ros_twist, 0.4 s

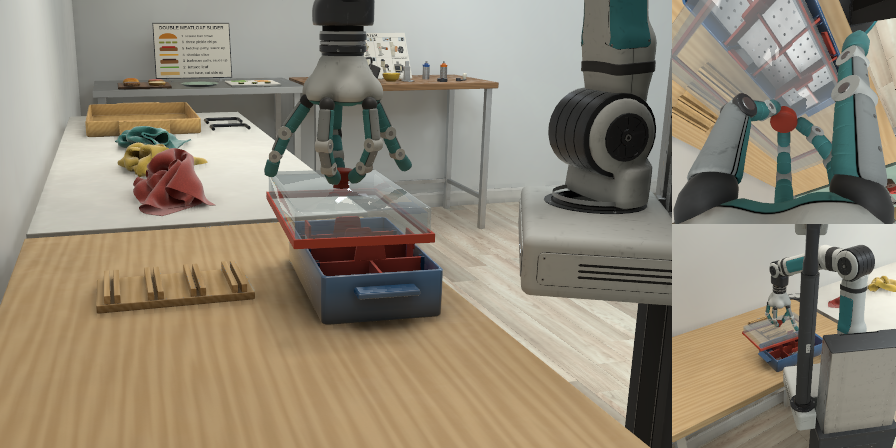R 404 192 1062, 0 1 -100, -39 92 1, 28, tips 0 -21 147, 94 -31 144, 13 18 146, -14 19 147, -89 -29 145. Base. Camera 196 1197 1262, 20 -94 -26, -98 -21 0

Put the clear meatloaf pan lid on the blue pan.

twist: {linear: {x: -0.028, y: -0.138, z: -0.031}, angular: {x: 0.00, y: -0.01, z: 0.03}}
gripper: {position: 0.013}
thumb: {thumb_x: 0.000, thumb_y: 0.000, thumb_z: 0.000}
index: {index_x: 0.000, index_y: 0.000, index_z: 0.000}
middle: {middle_x: 0.000, middle_y: 0.000, middle_z: 0.000}
ring: {ring_x: 0.000, ring_y: 0.000, ring_z: 0.000}
little: {little_x: 0.000, little_y: 0.000, little_z: 0.000}
cmd_vel: {linear: {x: 0.000, y: 0.000}, angular: {z: 0.000}}
